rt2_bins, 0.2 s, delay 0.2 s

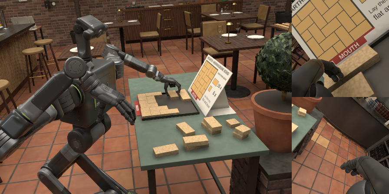R 331 -289 349, 0 0 -100, 94 35 0, 96, tips 15 -12 123, 21 106 124, 4 106 125, -13 107 122, -28 104 102. L 202 669 37, 20 11 -97, -84 -49 -22, 66, tips 15 -6 124, 24 -86 125, 7 -86 125, -10 -40 63, -21 -39 57. Base. Camera 784 -969 783, -40 82 -41, 91 41 -7

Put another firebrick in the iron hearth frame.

0 128 128 128 128 128 128 0 128 128 128 128 128 128 128 128 128 128 128 128 128 128 128 131 130 128 128 128 128 91 128 127 128 128 128 128 128 128 128 128 128 128 128 128 128 128 128 128
